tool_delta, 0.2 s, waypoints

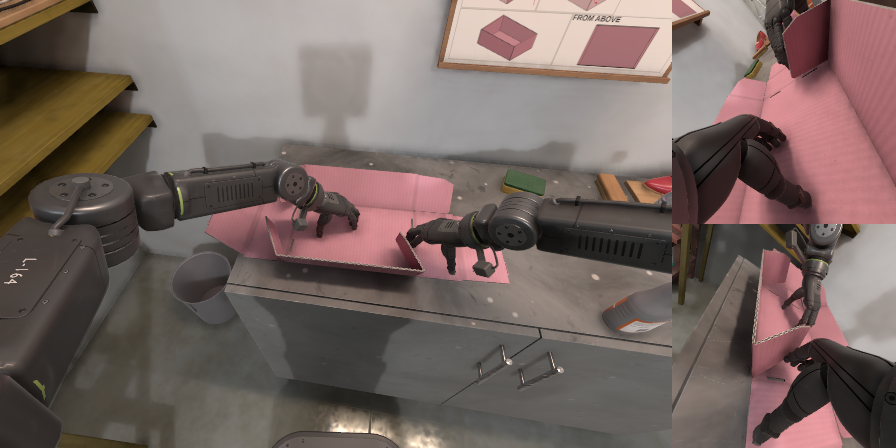R 191 536 344, 0 100 -1, -80 1 61, 81, tips 12 -11 103, 17 87 105, 3 90 105, -10 90 102, -24 88 86. L 2 568 443, 1 100 1, -95 1 -31, 69, tips 13 2 105, 18 -81 106, 4 -80 105, -11 -82 102, -24 -82 89. Base. Head 2 51. Camera 1382, 0 78 63, 100 0 0

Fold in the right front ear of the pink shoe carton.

R503514479500500500500t500500500i501504499m500500501r500500500l501500500 L500502518496501500504t500497501i500500500m498486501r500500500l500500500 B500500500 E500500
